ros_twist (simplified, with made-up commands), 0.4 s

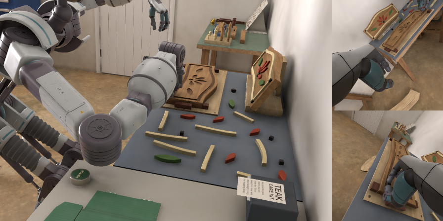R 619 41 43, 2 6 -100, 20 98 6, 1, tips 24 42 133, 27 71 136, 8 55 83. L 452 683 176, 0 0 -100, -86 51 0, 26, tips 22 -35 153, 30 -81 154, 6 -81 154. Camera 721 -1272 609, -9 89 -44, 99 13 6

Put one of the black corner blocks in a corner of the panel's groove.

right_twist: {linear: {x: 0.000, y: 0.000, z: -0.008}, angular: {x: 0.00, y: 0.00, z: 0.00}}
right_gripper: {position: 0.000}
right_thumb: {thumb_x: 0.000, thumb_y: 0.000, thumb_z: 0.000}
right_index: {index_x: 0.000, index_y: 0.000, index_z: 0.000}
right_middle: {middle_x: 0.000, middle_y: 0.000, middle_z: 0.000}
left_twist: {linear: {x: 0.000, y: 0.000, z: 0.000}, angular: {x: 0.00, y: 0.00, z: 0.00}}
left_gripper: {position: 0.026}
left_thumb: {thumb_x: 0.000, thumb_y: 0.000, thumb_z: 0.000}
left_index: {index_x: 0.000, index_y: 0.000, index_z: 0.000}
left_middle: {middle_x: 0.000, middle_y: 0.000, middle_z: 0.000}
